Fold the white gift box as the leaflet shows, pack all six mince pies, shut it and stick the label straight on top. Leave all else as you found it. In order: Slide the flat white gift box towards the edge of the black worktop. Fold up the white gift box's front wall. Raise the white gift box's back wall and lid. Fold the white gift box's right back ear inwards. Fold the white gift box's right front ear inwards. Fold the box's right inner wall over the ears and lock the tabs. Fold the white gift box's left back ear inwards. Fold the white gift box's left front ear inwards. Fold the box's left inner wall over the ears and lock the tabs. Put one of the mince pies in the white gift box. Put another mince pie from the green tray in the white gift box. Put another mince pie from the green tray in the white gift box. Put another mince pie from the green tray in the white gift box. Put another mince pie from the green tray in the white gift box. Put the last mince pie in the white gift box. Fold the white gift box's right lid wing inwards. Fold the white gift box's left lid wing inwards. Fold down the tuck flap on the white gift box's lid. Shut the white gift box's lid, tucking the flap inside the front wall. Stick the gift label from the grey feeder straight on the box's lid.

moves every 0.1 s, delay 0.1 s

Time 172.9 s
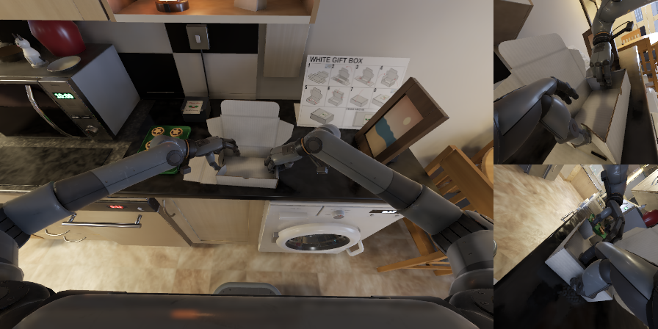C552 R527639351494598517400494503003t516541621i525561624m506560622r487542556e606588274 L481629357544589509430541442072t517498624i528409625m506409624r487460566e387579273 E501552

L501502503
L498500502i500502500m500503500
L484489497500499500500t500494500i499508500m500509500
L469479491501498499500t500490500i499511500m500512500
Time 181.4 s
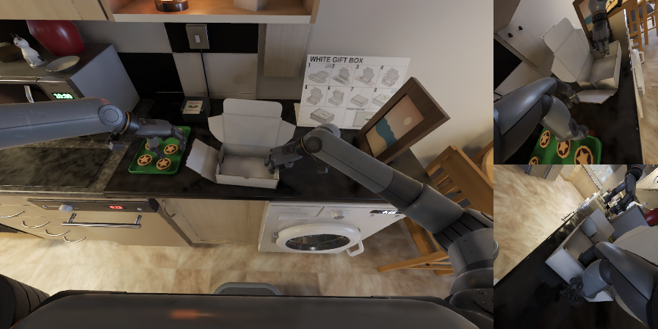C552 R527639350495599515400495503003t516541621i525561624m506560623r487542557e606588273 L437611352506600504420507441049t517486624i527420625m506420624r487460567e378529264 E501552

Le496513496
Le496514496
Le496515496
Le497515497
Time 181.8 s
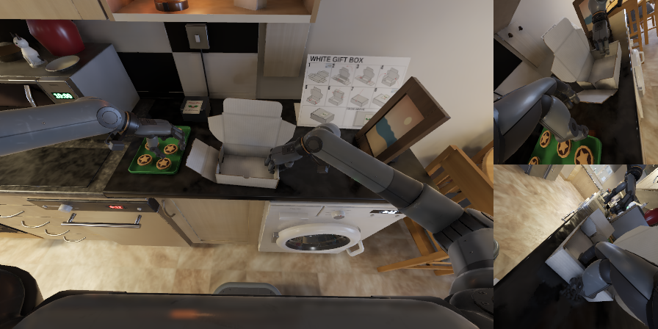C552 R527639350495599516400495503003t516540621i525561624m506560623r487542557e606587273 L437611352507600504420508440049t517486624i527420625m506420624r487460567e377535262 E501552

Le497517497
L502500501e497517496
Le497520496
Re500499499 Le498522496
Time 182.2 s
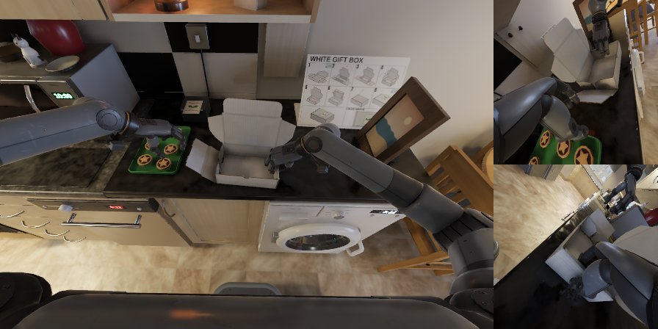C552 R527639350495599516400495503003t516540621i525561624m506560623r487542557e606587273 L437611352507600504420508440049t517486624i527420625m506420624r487460567e375542261 E501552

Le499525497
R503507498 Le500529497
Re501501499 L502499502e501540495
R503508499 Le502555492
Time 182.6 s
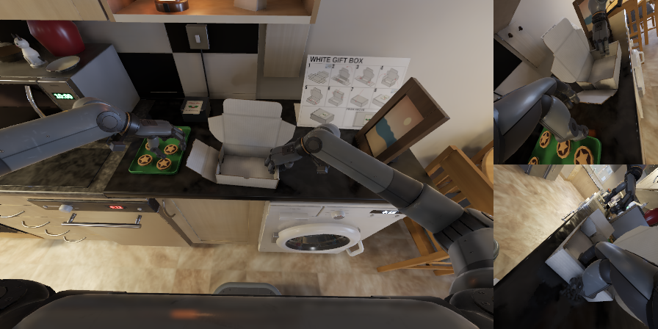C552 R527639350496599516400495503003t516541621i525561624m506560623r487542557e606587273 L437611352507600504420508440049t517486624i527420625m506420624r487460567e375548259 E501552

L497502500
Le502510500
hold
hold
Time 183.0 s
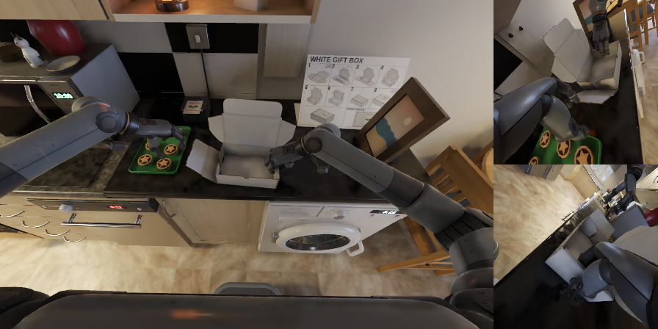C552 R527639350496599516400495503003t516541621i525561624m506560623r487542557e607587274 L437611352507600504420508440049t517486624i527420625m506420624r487460567e375562257 E501552

hold
Rt504524489i499485494r500501500 L501500501
Le504518500
Le508534499
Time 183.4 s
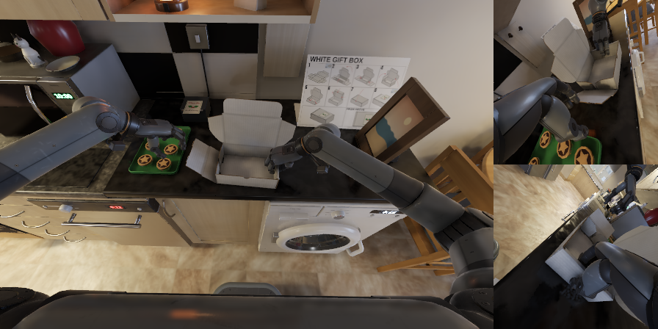C552 R527639350495599516400495503003t516541621i525561624m506560623r486542557e606587274 L437611352507600504420508440049t517486624i527420625m506420624r487460567e375563257 E501552

Le511538498
L501500502e515538500
Le518538502
L502500501500501501500e521538503
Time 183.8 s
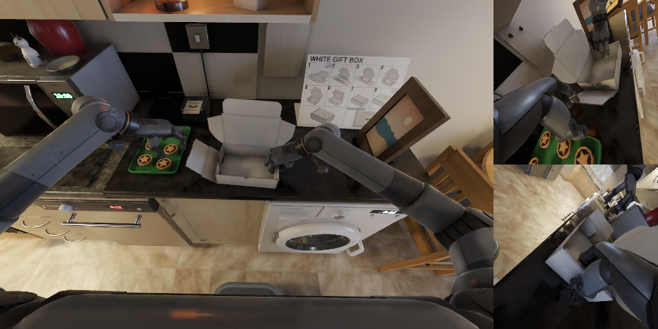C552 R527639350495599515400495503003t516541621i525561624m506560623r486543557e606587273 L437611352507600504420508440049t517486624i527420625m506420624r487460567e380578257 E501552

Le524536504
Le526534504
Le528532505
Le527527506
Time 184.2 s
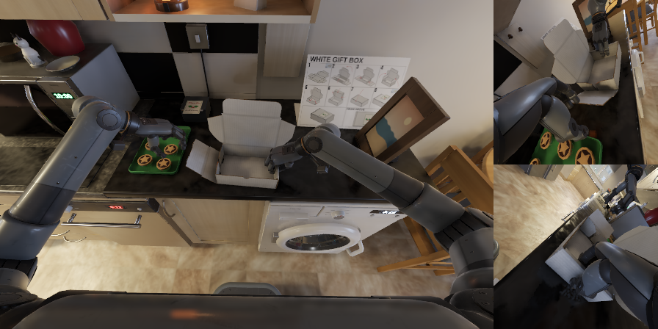C552 R527639350495599515400495503003t516541621i525561624m506560623r486543557e606587273 L437611352507600504420508441049t517486624i527420625m506420624r487460567e390594258 E501552

L501500502
hold
hold
L497507502506496497500
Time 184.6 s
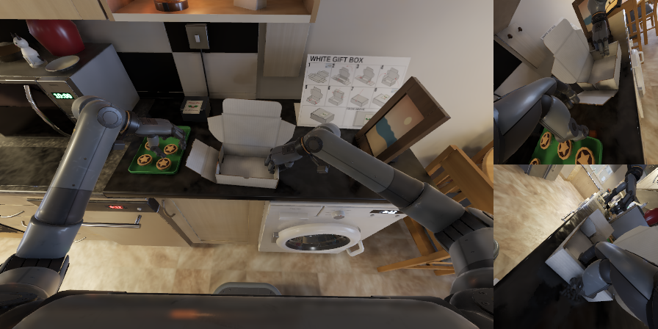C552 R527639350495599515400495503003t516541621i525561624m506560623r486543557e606587273 L437611352507600504420507441049t517486624i527420625m506420624r487460567e397601259 E501552

L494515503513493494500e511519469
L493520502515492493500
L495522503514493494500
L504530504509495496500
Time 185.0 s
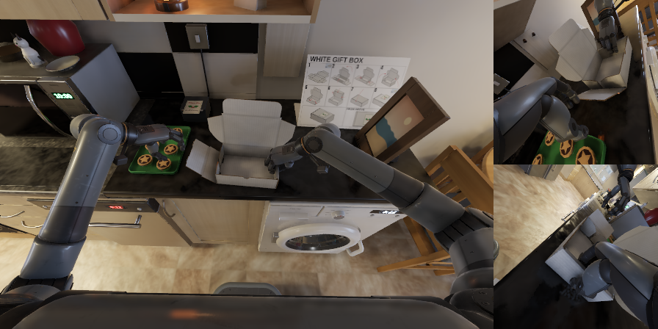C552 R527639350495599516400495503003t516541621i525561624m506560623r486543557e606587274 L435616353513597519426522437049t517486624i527420625m506420624r487460567e401607249 E501552

L514534504505498498500
L524520503503502500500
L532501500503505501500
L538488499504507501500
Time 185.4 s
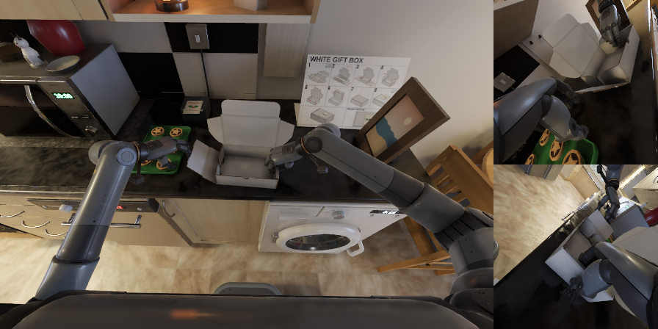C552 R527639350496599515400495503003t516541621i525561624m506560623r486543557e606587274 L440627355516594529429532437049t517486624i526421625m506420624r487460567e407612242 E501552

L539482499504508501500
L539483500504511501500e505502515
L538489500504515501500e504500519
L534495502503517500500e502497521
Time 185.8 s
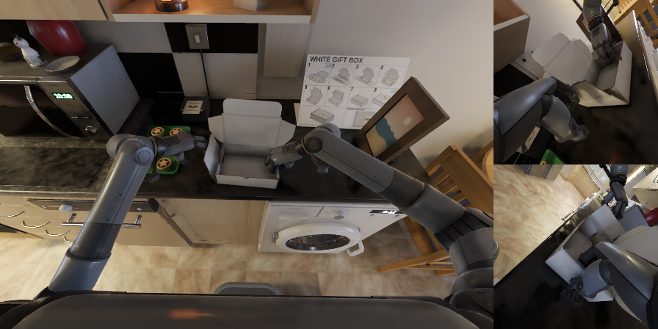C552 R527639350495599516400495503003t516541621i525561624m506560623r486543556e606587274 L456621354518593533421534449049t517486624i527421625m506420624r487460567e409613247 E501552

L529501503502518499500e502495522
L525506504501519498500i500499500e502495522
R501507499 L522509504500520498500e503495523
L518512505500520498500i501493501
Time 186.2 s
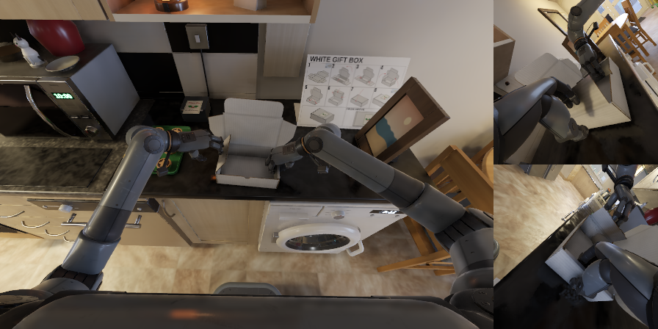C552 R527639350496599515400495503003t516540621i525561624m506560623r486543557e607587273 L469620355527591530411536473047t517486624i526425624m506420624r487460567e410611256 E501552

L513513506500518499500i501493501
L507509504500510500500i501494501
L503503502499503500500
Li500497500
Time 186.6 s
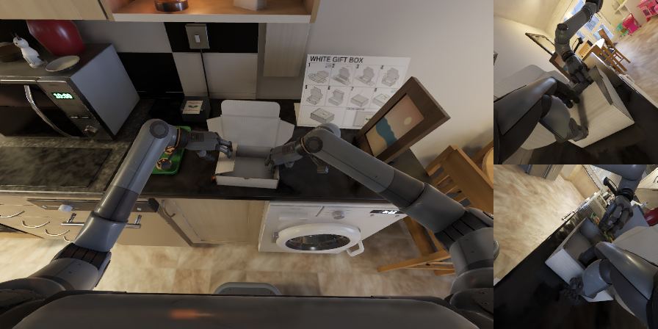C552 R527639350496599515400495503003t516540621i525560624m506560623r486543557e606587273 L475624356536591523407538495049t517486624i527419625m506420624r487460567e411609265 E501552

R502508499 L500501501
Li500499499
L501506501500503501500t500499500
L503515501499508502500t500495500i500502500m500502500r500500499
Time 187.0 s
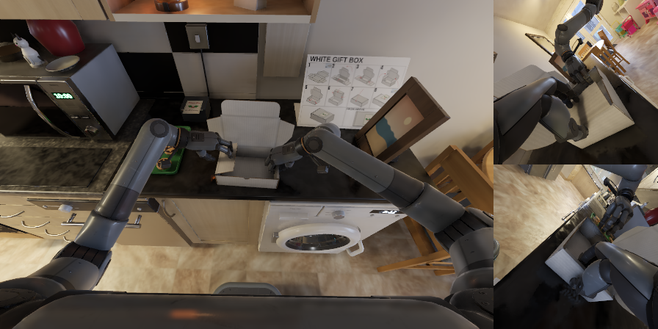C552 R527639350496599516400495503003t516540621i525560624m506560623r486543557e606587274 L475624356536591522408538495051t517486624i527417625m506420624r487460567e411609265 E501552

L503519502497510505500t500490499i500505500m500504499r500500497
L502517503497508510500t501485498i499509500m500507499
L501514502500504513500t501485497i499510499m500508498r500500497
L501513500507500513500t500494499i500506500m500504500r500500497
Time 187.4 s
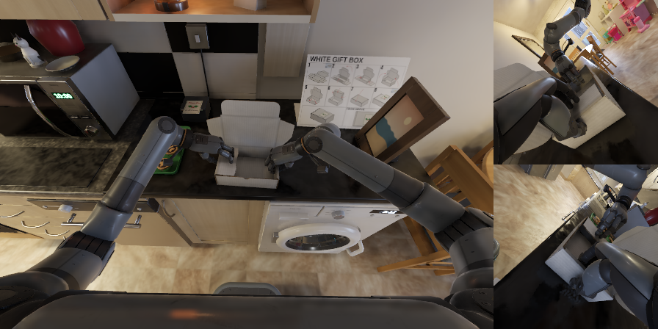C552 R527639350496599516400495503003t516540621i525560624m506560623r486543557e606587273 L476631356531594515405531506039t517477623i527420625m506424624r487460564e412606271 E501552

L502512499512498512500t500500501m500503500r500500497
L503512499515498511500t500501501i500501500r500500497
L503511500514499510500t500498500i500502500m500503500r500499498
L502509500512499509500t500496499i500503500r500499500
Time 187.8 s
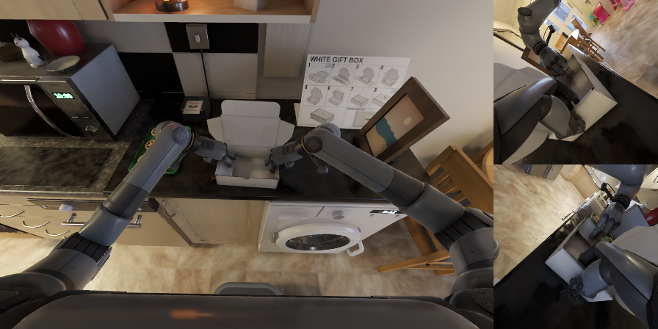C552 R527639350496599516400495503003t516540621i525561624m506560623r486543557e606587274 L476635356514594530401512508032t517475623i526425624m506428623r487459561e410607268 E501552

L500506501509499506500r500500502
L499504501t501495499i500503500m500502500
L499502502502500501500t501495499i500504499m500502500
L499501502501500501500t501494499m500503500
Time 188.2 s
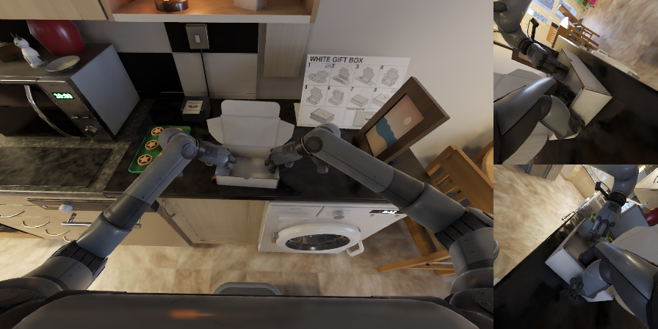C552 R527639350496599516400495503003t516540621i525561624m506560623r486543557e606587274 L476637356505591542400502508028t517473622i526426625m506430623r487459562e409608265 E501552

L499501502t501494499i500505499m500504499
L498501502501500501500t501493499i500505500
Lt501492499i500506500m500505499
L499500502500500500500t501492498i500506499m500505499r500500499
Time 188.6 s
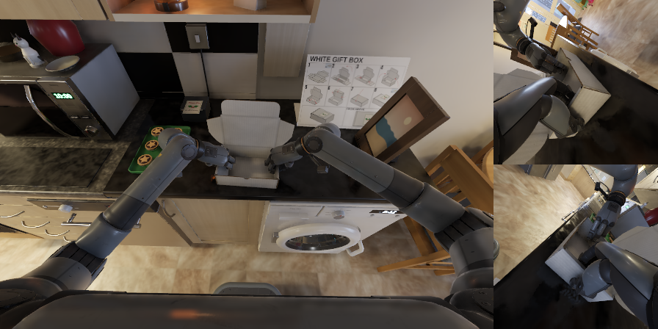C552 R527639350496599516400495503003t516540621i525561624m506560623r486543557e606587274 L475637357504590543400500508023t517469622i526428624m506432623r487459562e409608264 E501552

L499500502500500498500t501491498i500507499m500506499
Rt505525488m500487494 L499500502500499497500t501490497i500507498m500507498
L498500501500499496500t501489497i500507499
L498500502499500496500t501488497i500508499m500508498r500499499
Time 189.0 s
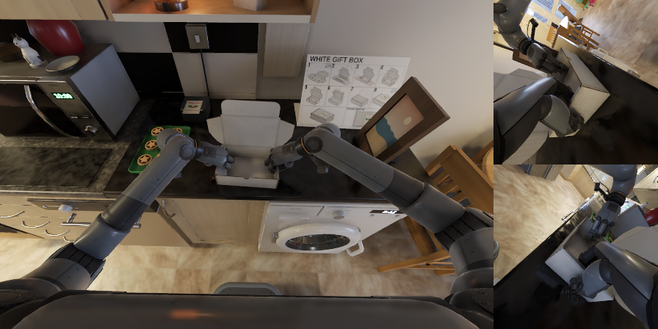C552 R527639350496599516400495503003t516540621i525561624m506560623r486543557e606587274 L474637357506590544400503507018t517467622i526431624m506434624r487459561e408608263 E501552

L499500502499500496500t501488496m500508497
L499500502500500496500t502487496i499509498m500510497
L499500501500500496500t502485495i499510497m500511496r500500499
L499500501500500497500t502485495m500512496
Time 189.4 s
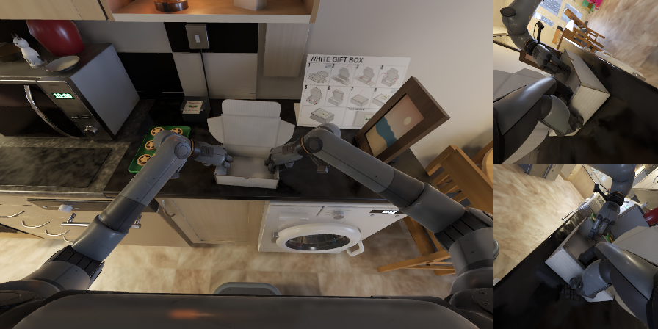C552 R527639350496599516400495503003t516540621i525561624m506560623r486543557e606587274 L474637357511590543401509507016t517466622i525432625m506434624r487458560e408608262 E501552

Lt502484494i499511497m500513495r500500499
L499500502t503483494
Lt503482493i499511497m500513494r500500499
hold
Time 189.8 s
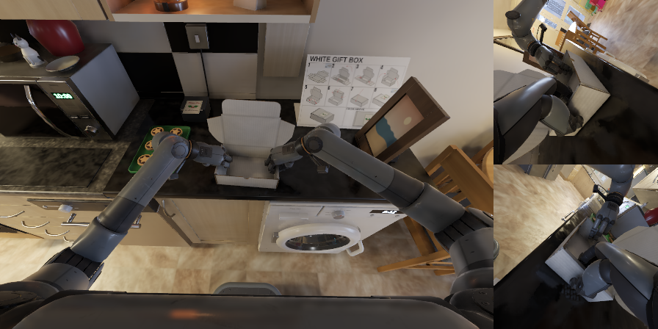C552 R527639350496599516400495503003t516540621i525561624m506560623r486543557e606587274 L474637357514589543401512508016t516465622i525432624m506434624r487458559e408609262 E501552

Lt503480493i499512497m500515494
hold
Lt503479492i499513496m500515493r500499499
Lt503478491i499514496m500516493
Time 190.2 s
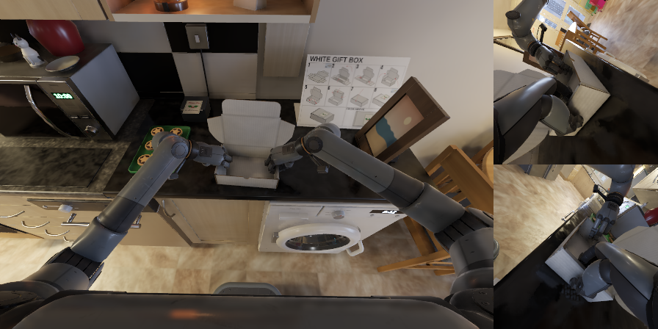C552 R527639350496599516400495503003t516540621i525561624m506560623r486543557e606587274 L474637357514589543401512508015t517465622i525433624m506434624r487458559e408609262 E501552

Lt503477490m500517492r500499499
hold
L499500501499500498500
L499500501499500497500
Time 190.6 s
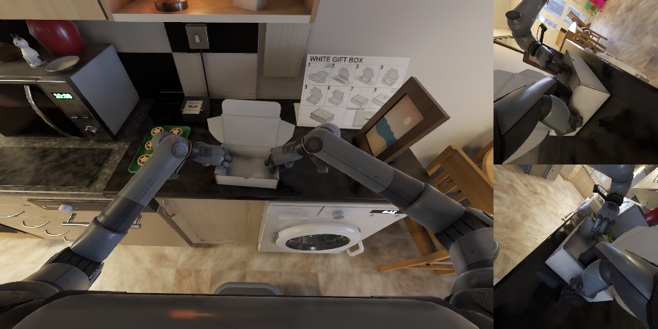C552 R527639350496599516400495503003t516540621i525561624m506560623r486543557e606587274 L474637357514589543401512508015t516465622i525433624m506434624r486457557e408609262 E501552

L499500502500499497500
L499500502500499497500
L499500501500500497500
hold
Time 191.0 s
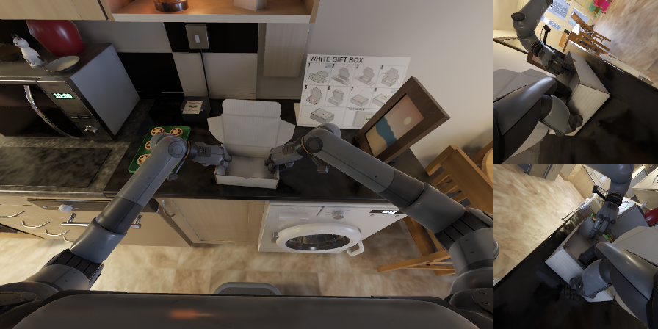C552 R527639350496599516400495503003t516540621i525561624m506560623r486543557e606587274 L473636357517589543402516507013t516464621i525434624m506435624r486457557e408609261 E501552

Lt504477491i499513496m500518492r500500499
hold
hold
Lt504478491i499510497m500515493
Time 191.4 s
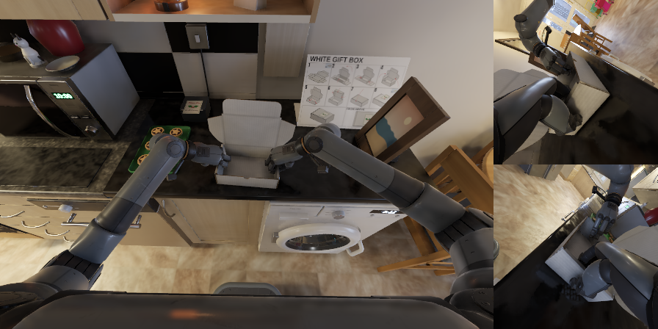C552 R527639350496599516400495503003t516540621i525561624m506560623r486543556e606587273 L473637357519588543402517507004t516461621i525441623m506440623r486457557e408609260 E501552

L502500501
hold
L501500501499500498500
L501500501499500497500
L501500501500500497500
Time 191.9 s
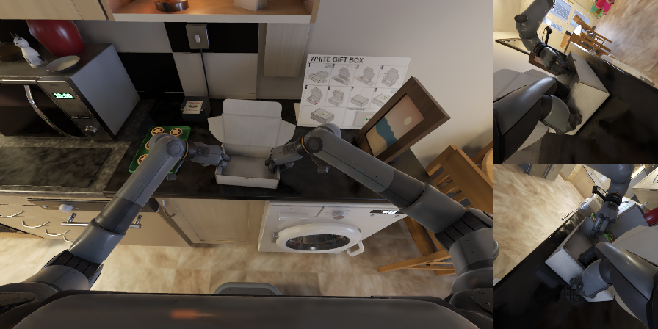C552 R527639350496599516400495503003t516540621i525561624m506560623r486543556e606587273 L473636357520589542402518507004t516461621i525442623m506440623r486457556e408609260 E501552

hold
hold
hold
L502501501499500501500
L502504502496500503500
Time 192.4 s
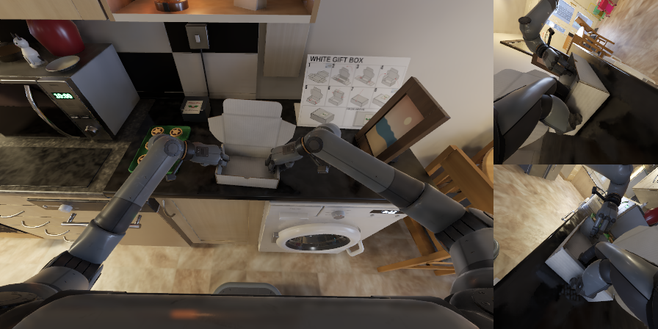C552 R527639350496599516400495503003t516540621i525561624m506560623r486543556e606587273 L473636357522588542402520508004t516461621i525442623m506440623r486457556e408609260 E501552

L502506502493501505500
L502507502493502507500
L502507502493502507500
L501510501492501507500
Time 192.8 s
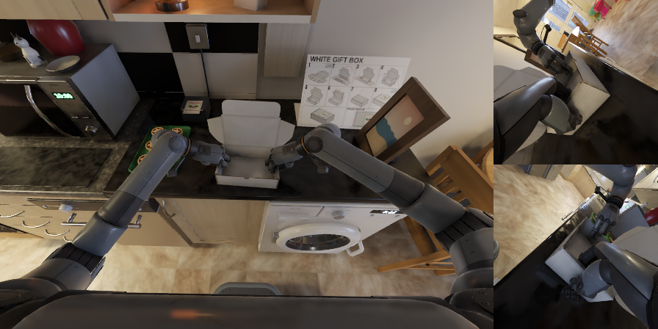C552 R527639350496599516400495503003t516540621i525561624m506560623r486543557e607587274 L473638357516592536401514508004t516461622i525442623m506441623r486457556e408607265 E501552

L501513501492501506500t505477490i499510496
L500515500495501504500
L499516499t504476489i499509496m500511496
L499517499
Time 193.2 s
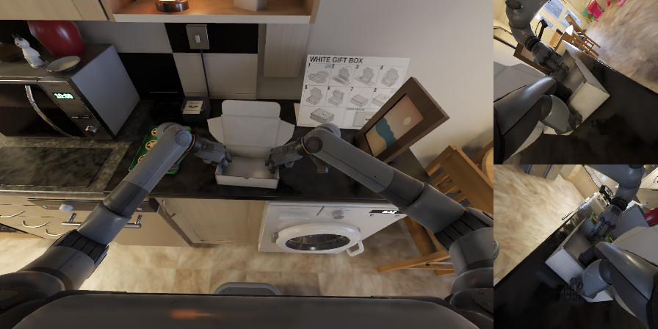C552 R527639350496599516400495503003t516540621i525561624m506560623r486543557e606587274 L473638358510595529401508509003t516461622i525442623m506441622r486457556e409605270 E501552

L499517499
L499517499
L499518499
hold
R501509499
hold
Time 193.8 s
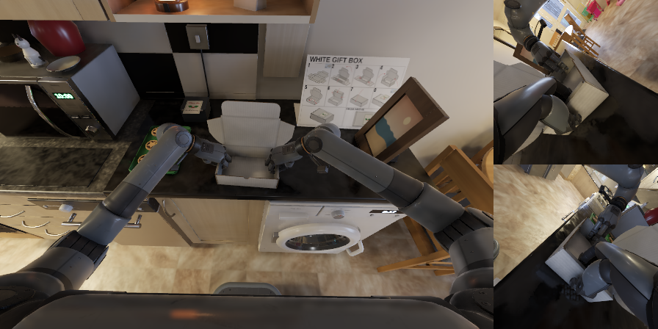C552 R527639351496599516400495503003t516540621i525561624m506560623r486543557e606587274 L473638358510595529401508509003t515461621i525441623m506441623r486457556e409606270 E501552

hold
Lt503485494i500506498m500507497
Lt501497500i500501500m500501500
Lt500501500i500499500m500501500
Lt500499500i500501500m500501500
L498516499i500501500
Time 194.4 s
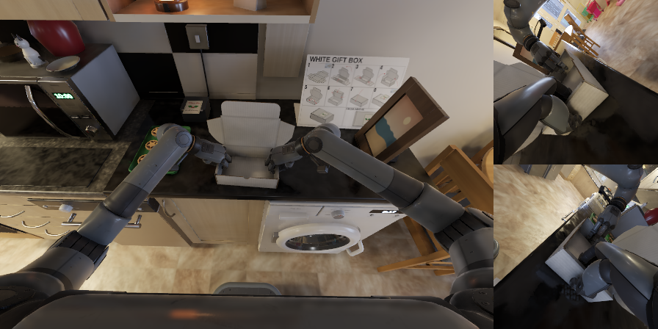C552 R527639350496599516400495503003t516540621i525561624m506560623r486543557e606587274 L473639357510595529401508509006t515463622i525440623m506440623r486457555e409606270 E501552

L498517499
L498518499t501496499
Lr500500502
Rt506525488i499486495 Lt501495498
Lt501494498r500500503
hold
Lt501493497i500500499
Lr500500503
R501508500t503516494i499492497m500492497 Lt501497498i500495500m500495500
R501507500t501503499i500499499m500498499 L498515499t501509500i501486501m500486500r500501507
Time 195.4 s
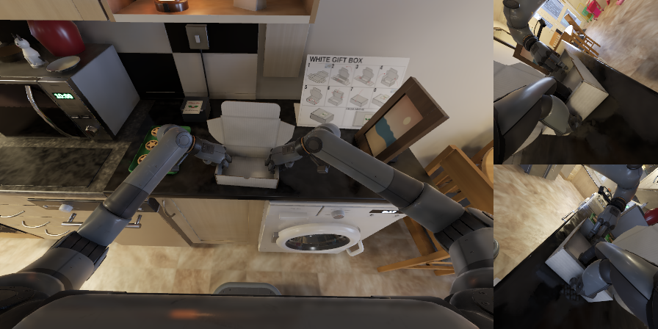C552 R527639350496599516400495503003t516540621i525561624m506560623r486543557e606587274 L473639358510595530401508509007t515463621i525440623m506440623r486457555e409606270 E501552

R501506500t500499500i500501500m500501500 L498513499t502517501i502483502m500482501r500503509
R501505500t500499500i500501500m500501500 L498510500t502518502i501489501m500489501r500501511
R501504500t500498500i500502500m500502500 L498508500t501511502i500496501r500500510
R501503500t500498500i500502500m500502500 L500507501r500499510
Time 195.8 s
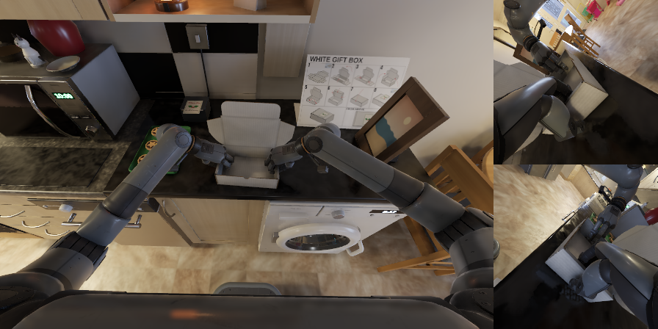C552 R527639350496599515400495503007t516538622i525563624m506562623r486543557e606587274 L473638357510595529401508509037t517478622i526424624m506424624r487460560e409606269 E501552

R501494499t501489501i501507500m500508501r500498503 L501497500r500499511
R500473497t501484501i501509500m500511501r500499505 L501477498r500498511
R501458497499502501500r500499506 L500459497499498502500r500499506
R503460495498505501500t500492501m500504501r500499506 L497457495500494502500r500501496
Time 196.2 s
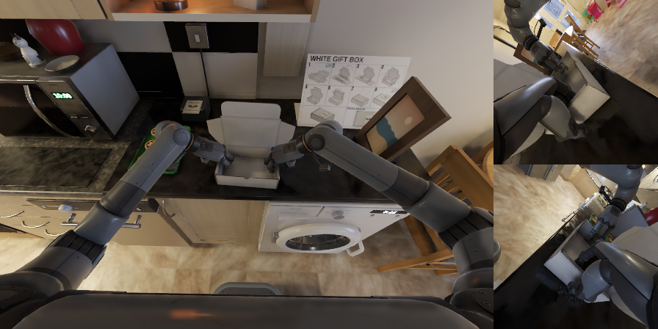C553 R527634348496599514400495503024t516529623i526569624m506569624r487542559e607585273 L473634356510596527401507509042t517482624i526424625m506424624r487459573e407604269 E501552

R505470495496509502500r500499505 L494467493500490502500r500501494
R509482498494513503500i500501500 L492479494500486503500r500501494
R511491500492516504500 L491487495501483504500
R512494501492517504500 L491489495501482504500
